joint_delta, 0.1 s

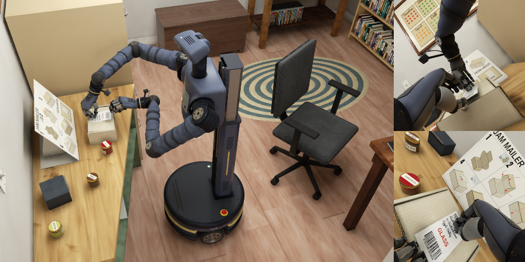R joints 89 44 -91 93 78 -60 23, 598 -166 104, -12 -7 -99, 86 49 -13, 0, tips 13 39 123, 22 48 125, 4 49 124, -13 51 122, -28 53 110. L joints 47 -8 -87 98 -41 -98 78, 486 -169 127, 78 -4 -63, -63 2 -78, 20, tips 15 -29 124, 21 -65 125, 4 -64 125, -13 -65 121, -28 -67 109. Torso joints 610. Base. Camera 412 1488 1513, -17 -70 -69, -98 22 1

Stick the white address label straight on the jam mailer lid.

R497500498499500500499500t500504499i501504500m500501501r500500500l500500500 L500499501500500499499501t500501500i500500500m499500501r500501500l500500500 B500500500
